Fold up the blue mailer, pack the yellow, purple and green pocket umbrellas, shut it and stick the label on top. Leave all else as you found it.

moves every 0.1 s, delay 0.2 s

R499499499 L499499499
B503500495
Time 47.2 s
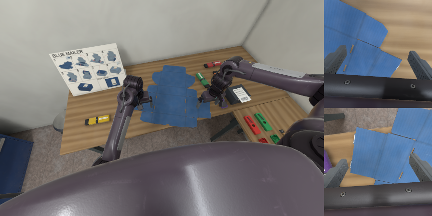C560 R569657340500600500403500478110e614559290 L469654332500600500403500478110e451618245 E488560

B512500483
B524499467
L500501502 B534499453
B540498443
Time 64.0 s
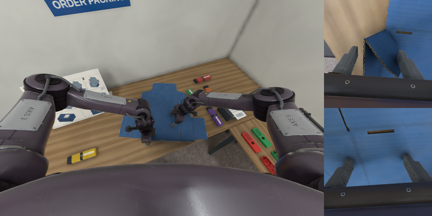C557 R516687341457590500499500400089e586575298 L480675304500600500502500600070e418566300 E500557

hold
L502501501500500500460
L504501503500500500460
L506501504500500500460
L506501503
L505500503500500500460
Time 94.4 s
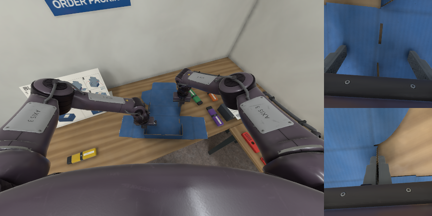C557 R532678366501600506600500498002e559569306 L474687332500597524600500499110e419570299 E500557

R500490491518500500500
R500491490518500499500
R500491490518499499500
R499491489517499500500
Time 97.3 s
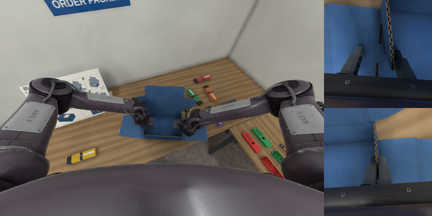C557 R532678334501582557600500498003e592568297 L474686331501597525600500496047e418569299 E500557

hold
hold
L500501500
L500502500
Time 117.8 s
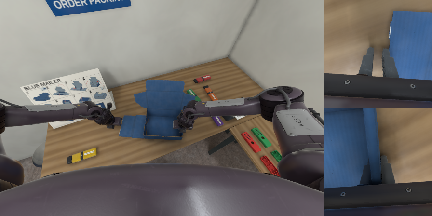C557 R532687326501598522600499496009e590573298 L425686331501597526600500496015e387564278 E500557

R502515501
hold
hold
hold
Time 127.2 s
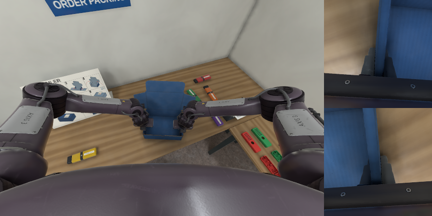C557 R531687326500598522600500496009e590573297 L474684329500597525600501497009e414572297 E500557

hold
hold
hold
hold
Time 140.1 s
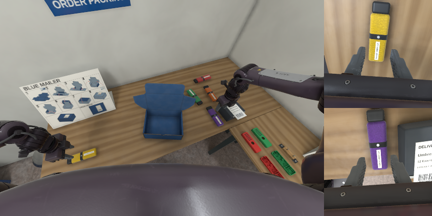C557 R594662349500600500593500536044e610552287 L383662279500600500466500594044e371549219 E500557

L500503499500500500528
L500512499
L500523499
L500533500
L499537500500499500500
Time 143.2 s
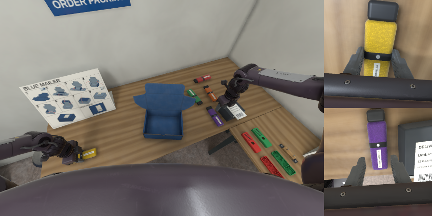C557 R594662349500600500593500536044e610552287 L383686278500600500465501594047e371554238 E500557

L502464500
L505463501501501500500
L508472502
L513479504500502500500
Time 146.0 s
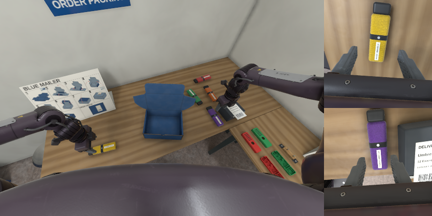C557 R594662349500600500593500536044e610552287 L410662289500600500472500596072e370553240 E500557

L499536501501502500500
L499534500
L500528499
L501523499
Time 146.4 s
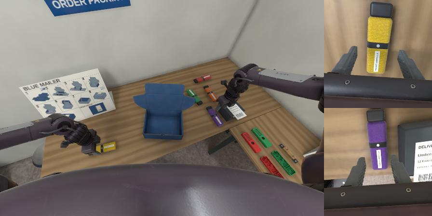C557 R594662349500600500593500536044e610552287 L410676289500600500474500597072e372557246 E500557

L500519499500500500500
L500511499
hold
hold
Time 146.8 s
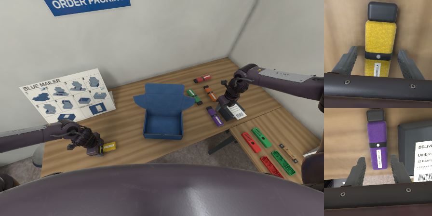C557 R594662349500600500593500536044e610552287 L410686290500600500474500597072e374562251 E500557

hold
hold
L500499500500500500469
hold
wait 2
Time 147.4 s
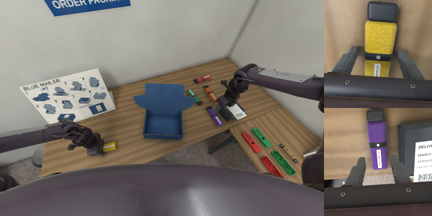C557 R594662349500600500593500536044e610552287 L410686290500600500474500597072e374562252 E500557

hold
hold
hold
hold
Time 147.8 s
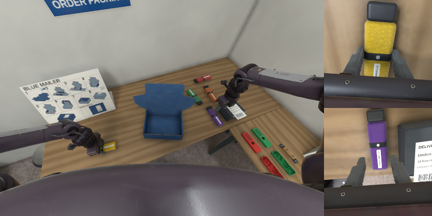C557 R594662349500600500593500536044e610552287 L410686290500600500474500597048e374562252 E500557

L500499499500500500490
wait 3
L500498499
L500488499
L501475499
L502465500
L505460501501501500500
L508467503
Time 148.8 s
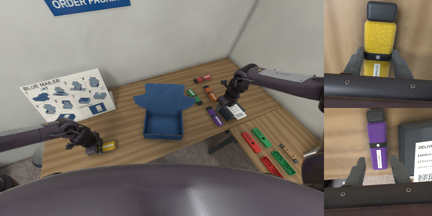C557 R594662349500600500593500536044e610552287 L410681289500600500474500597047e373560249 E500557

L512478504500501500500
L519481507501502500500
L527478511502503500500e504497519
L537475514502504500500e507500528
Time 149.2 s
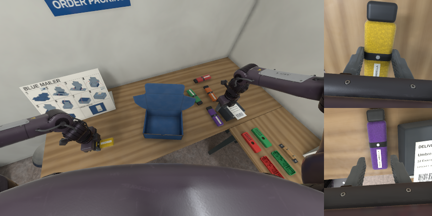C557 R594662349500600500593500536044e610552287 L413668291500600501475499597047e371556245 E500557

L544475516502504500500e512505536
L548479516502504500500e516507542
L549482519503505500500e521504547
L549485519502505500500
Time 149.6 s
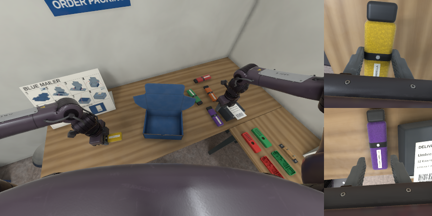C557 R594662349500600500593500536044e610552287 L428658297500600504481496598047e374556255 E500557

L550488518502504500500
L551491518503504500500
L552494518503505500500e541499545
L551497518502505500500e546495542
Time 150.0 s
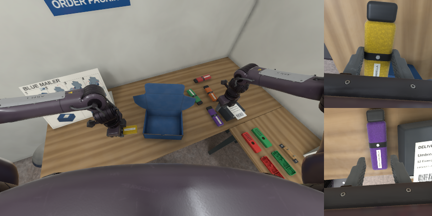C557 R594661349500600500593500536044e610552287 L450651306500600507487493599047e385558276 E500557

L550499518502504500500e546496536
L545502516503504499500
L538504514503503500500
L528504510502502500500
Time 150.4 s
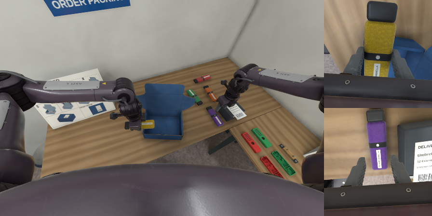C557 R594662348500600500593500536044e610552287 L472650315500599510494490599047e404557294 E500557

L522504508501502500500
L526507510502503500500
L533511513502504500500
L532511512502503500500
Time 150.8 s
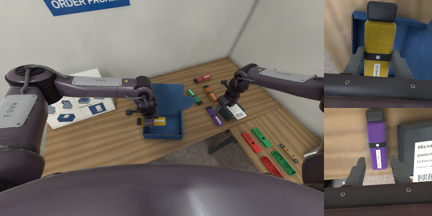C557 R594661348500600500593500536044e609552286 L486652320500599513498487599047e417560301 E500557

L524509508502502500500
L512504504
hold
hold
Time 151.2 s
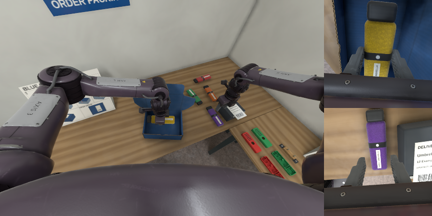C557 R593662348499600500593500536044e609552286 L499657326500599516503484599047e430563304 E500557

hold
hold
hold
L499499499
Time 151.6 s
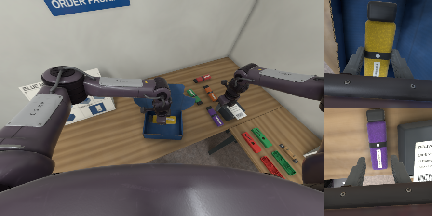C557 R594661348500600500593500536044e610552286 L500657326500599516503484599047e431563304 E500557

L498499499
hold
hold
hold
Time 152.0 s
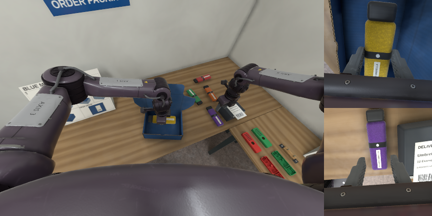C557 R593661348500600500593500536044e609552286 L500657326500599516503484599047e431563304 E500557

L499507504502500500500
L500516510504500500500
L500525517506500499500e508509499
L501531520507500499500
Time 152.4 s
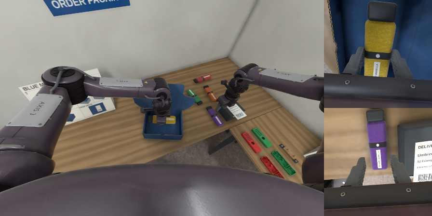C557 R593661348500600500593500536044e609552287 L500659327500599517503483598047e431564304 E500557

L500533514505500499500
L500531506503500499500
L499525501
L499519500501500500500
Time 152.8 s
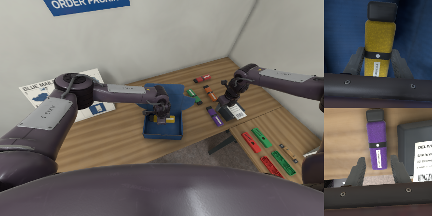C557 R593662348500600500593500536044e609552286 L500672334501597525503475597047e435570303 E500557

L499515499
L500511499
L500505499
hold
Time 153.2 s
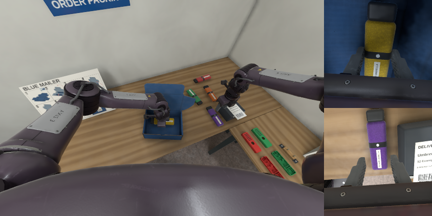C557 R593662348500600500593500536044e609552286 L500682335501597526503474597047e437575301 E500557

hold
R498508499500500499520 L498503499
R497517498501500498500
R496524498501500497500
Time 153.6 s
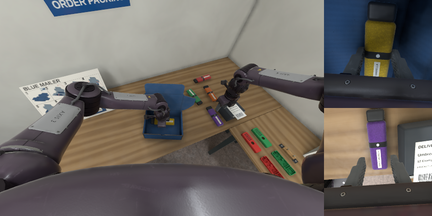C557 R594662349500600500593500536044e609552287 L500683336501597526503474597047e437576302 E500557

R496527498501500496500
R496525498501500497500
R498522498
R500521499
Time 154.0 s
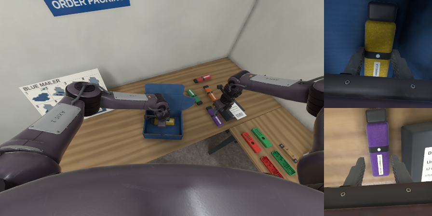C557 R592672348504600501593496536053e606557290 L500683336501597526503474597047e438576302 E500557

R500520499 L498503499
R501518500
R500515500
R500508499
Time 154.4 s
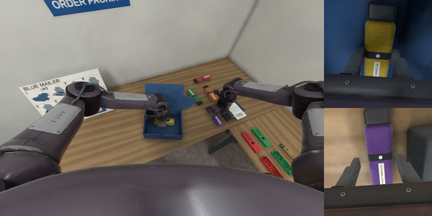C557 R592682348505600501593495535064e602563291 L500683335501597526503474597047e438576302 E500557

R499502499
hold
hold
hold
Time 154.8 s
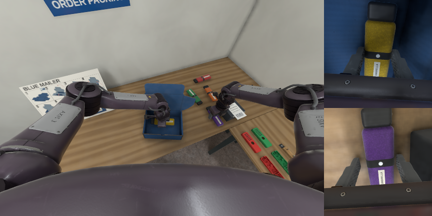C557 R592686348505600502593495535064e600566292 L500683335501597526503474597047e438576302 E500557

hold
R499498500
hold
R498498499
hold
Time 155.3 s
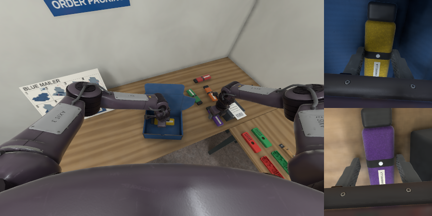C557 R592686348505600502593495535064e600566292 L500683335501597526503474597047e438576302 E500557

hold
hold
L499499499
L499499499500500500500
hold
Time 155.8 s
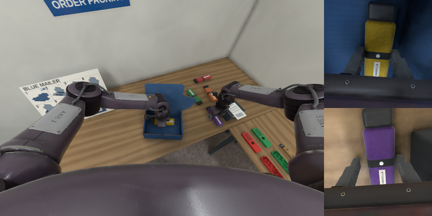C557 R592686348505600502593495535064e600566292 L500683335501597526503474597047e438576302 E500557

hold
R500498499500500500477 L499499499501500500511
hold
R499499499
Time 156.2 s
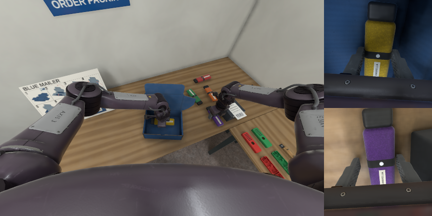C557 R592686348505600502593495535064e600566291 L500683335500597526503474597047e438576301 E500557

hold
hold
hold
hold
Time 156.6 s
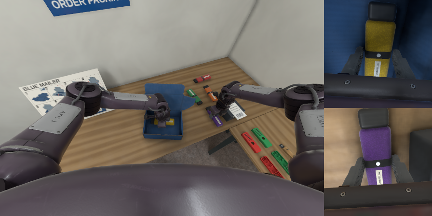C557 R592686348505600502593495535048e600566292 L500683335501597526503474596058e438576301 E500557

R499500499500500500490
L499496499
L499488499
L499477499
R499500499 L499466496499500500500
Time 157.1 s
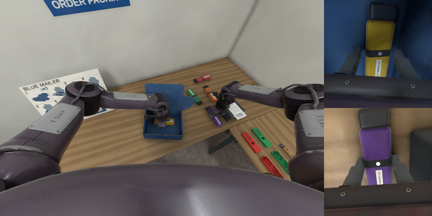C557 R592686348505600502593495535048e600566292 L500682335500597526503474596058e438575302 E500557

R499495499 L498458491497500500500
R499485499 L496457484494500500500e490477505
R499472499501501500500 L490461481493500500500e486479503
R497461497501502500500 L478471484494500500500
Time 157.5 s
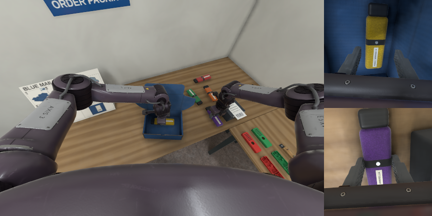C557 R592685348505600501593495536047e600566291 L500666332501597523503477597058e433569303 E500557

R495460495500505500500 L464484490496500500500
R492470493500508500500 L454494495
R488480490500510500500 L448499498
R485482487500513500500 L446500500
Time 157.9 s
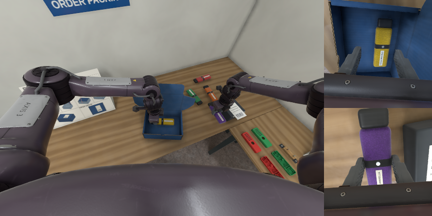C557 R591670347504600502595495530047e607557288 L488656327501599516503484599058e422562302 E500557

R482481484501516501500 L446499499e460491478
R479481481501518501500 L446499498e463489476
R477482479500518501500 L447500498
R475484479500518501500 L448500499
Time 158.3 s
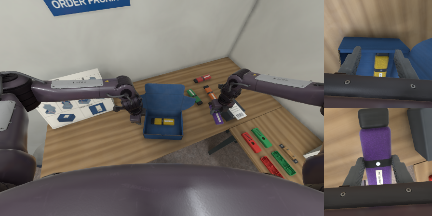C557 R584662341504600502600496509047e612554284 L465656326501599516503484599058e403559293 E500557

R473485480500518501500 L453500499
R472487480500519500500 L464500499
R471489480500519500500 L476500499
R470490481500518501500
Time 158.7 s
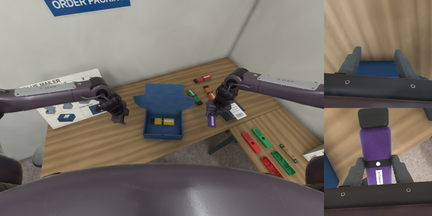C557 R573656332503600502598497481047e615553281 L444656326501599516503484599058e388556280 E500557

R468491482500518501500e492501509 L498499500
R467493484500519501500e488501513
R466494486500519501500e487502514
R465494489500518501500e484503516
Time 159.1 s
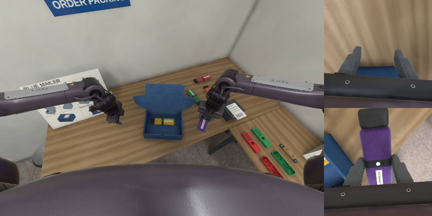C557 R560652324503600501589498454047e613554283 L440656327501599516503484599058e385556276 E500557

R464495491501518501500
R464496492500519500500e475501521
R464497494500519500500e472498522
R463499497500518501500e472499520
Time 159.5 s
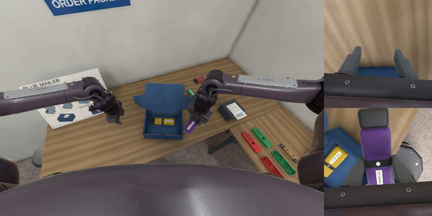C557 R544650320502600501573499431047e607554290 L440655326501599516503484599058e385555276 E500557

R464501497500518501500e471496519
R464501498500519501500e468499518
R466502501500518501500e469504515
R470503501500516501500
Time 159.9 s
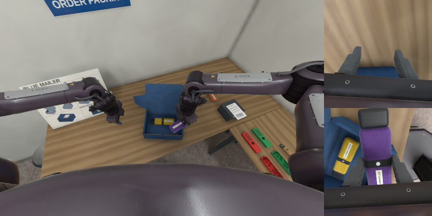C557 R528650318502600500551499414047e594554298 L440656326501599516503484599058e385555276 E500557

R473504502501515501500
R477505502501514501500
R478506502500513500500
R475508504500515500500
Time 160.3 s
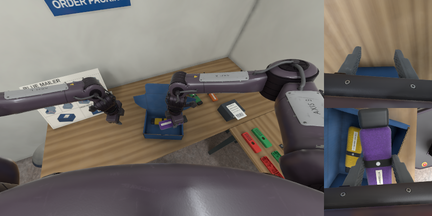C557 R515652319501600501528500404047e583556303 L440656326501599516503484599058e385556276 E500557

R473509505500517501500
R475508504500516501500
R482506503500512501500
R492502501
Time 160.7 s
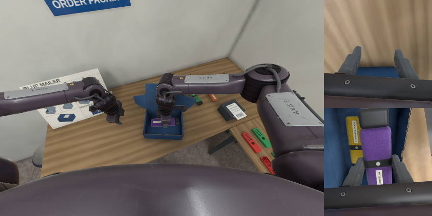C557 R504656321500600500504500400047e572561306 L440656326501599516503484599058e385556276 E500557

R499500500
R501499499
hold
hold
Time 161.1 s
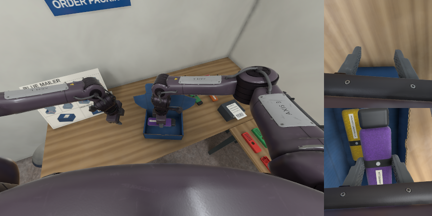C557 R500658322500600500497500400047e567563306 L440656326501599516503484599058e385556276 E500557

hold
R502499499
R503499499 L502499498
hold
hold
